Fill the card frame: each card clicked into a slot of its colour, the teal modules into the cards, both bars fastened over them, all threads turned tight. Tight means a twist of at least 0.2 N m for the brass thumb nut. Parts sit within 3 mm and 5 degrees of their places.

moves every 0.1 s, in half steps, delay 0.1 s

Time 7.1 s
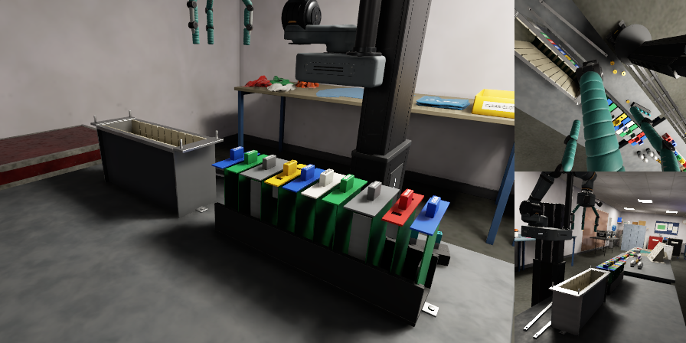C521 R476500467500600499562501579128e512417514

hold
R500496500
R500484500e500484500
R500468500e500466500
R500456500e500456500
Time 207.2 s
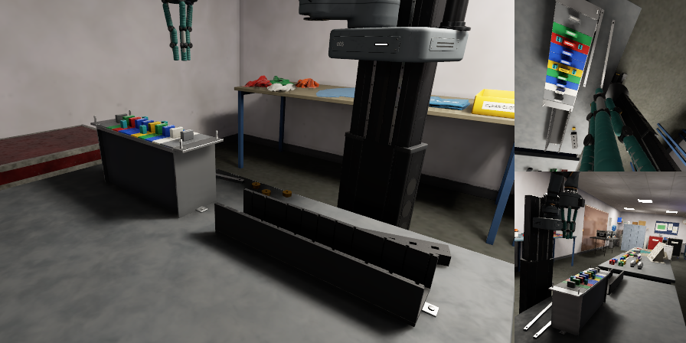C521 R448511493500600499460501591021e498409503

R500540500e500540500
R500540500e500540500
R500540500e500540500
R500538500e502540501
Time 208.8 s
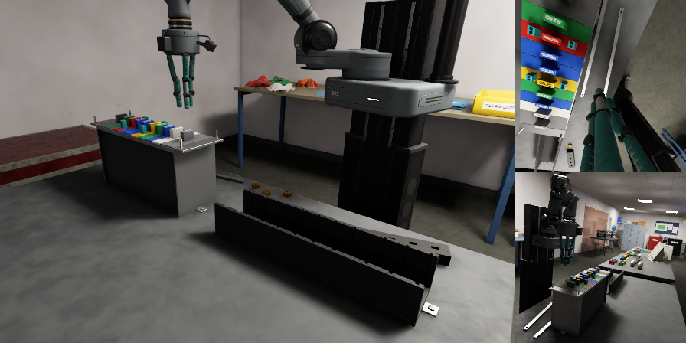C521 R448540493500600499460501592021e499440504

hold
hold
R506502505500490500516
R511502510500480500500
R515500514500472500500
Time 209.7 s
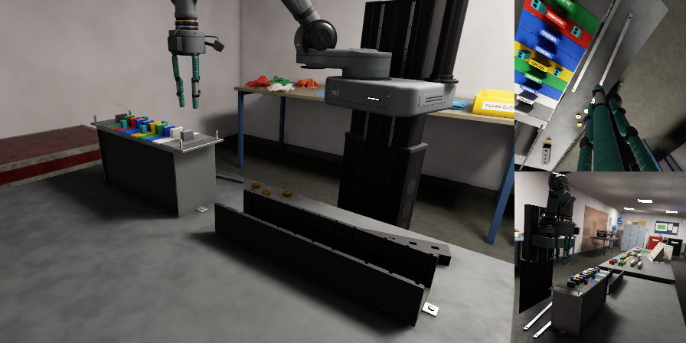C521 R452541496500600500437500578037e502437507

R516508517501464498500
R517512515501464498500
R515514514500466500500
R514518513498466499500
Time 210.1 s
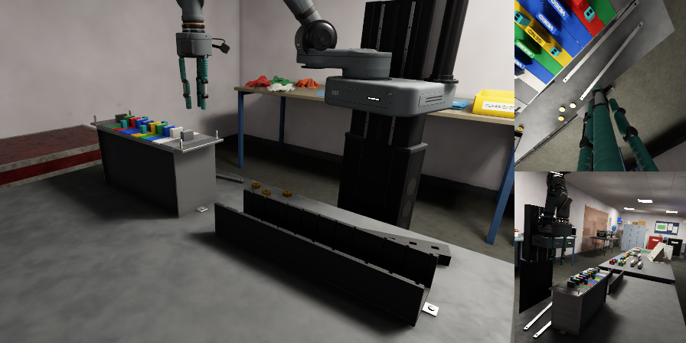C521 R456543500500600500416500555037e504436510

R513524511498466499500
R514540512500466500500
R513558511500464500500
R508578506500464500500
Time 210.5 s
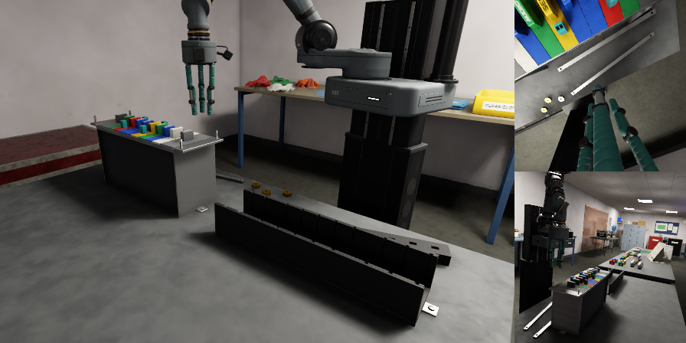C521 R459550503500600500405500531037e502439511

R503594504500464500500
R502600501500466500500
R500598500500468500500
R500584500499478502500
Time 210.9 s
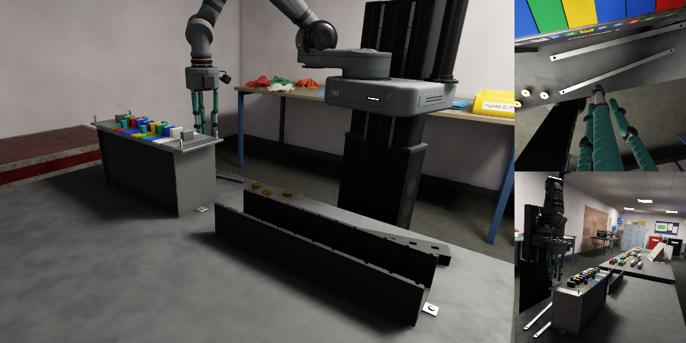C521 R460568504501600500400501507037e493447510

R500568500499490502500
R500548500
R501532498
R501516498501500503500
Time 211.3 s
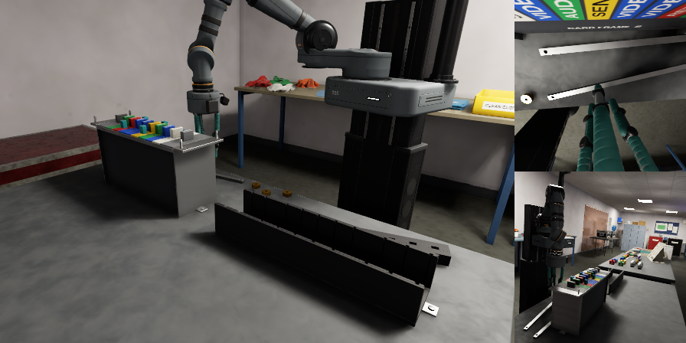C521 R460584504501600500400501496037e485458509

R500506500
hold
hold
R492522503
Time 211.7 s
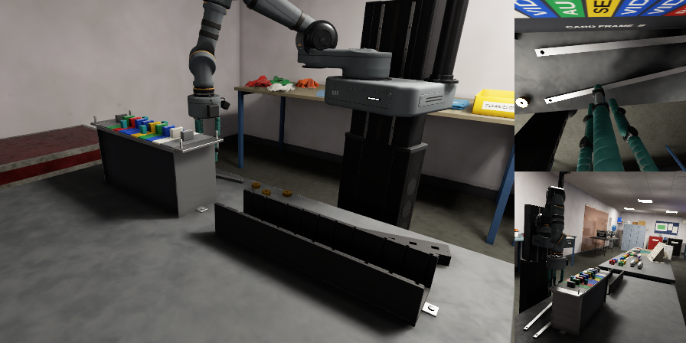C521 R460586504500600500400500496037e484459508

R488544507498498499500
R488550505
R494542504
R500530500
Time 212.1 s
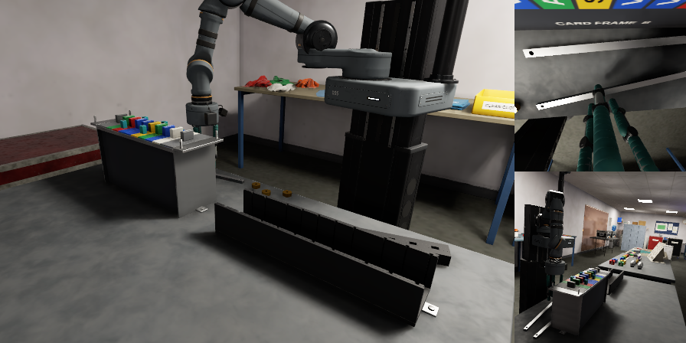C521 R458595505501600500400501495037e480468509

R500520500
hold
hold
R500504500500500500463
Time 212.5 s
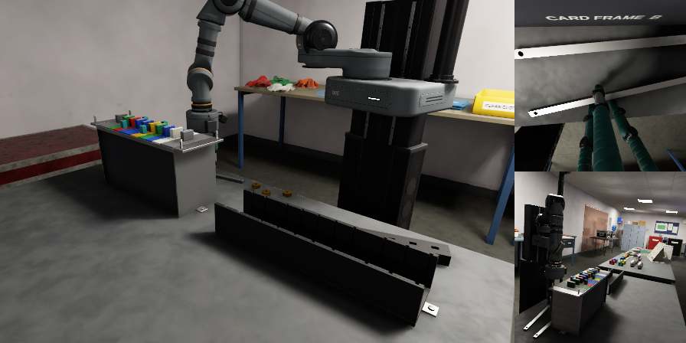C521 R458598505500600500400500495037e479470509

hold
hold
hold
hold
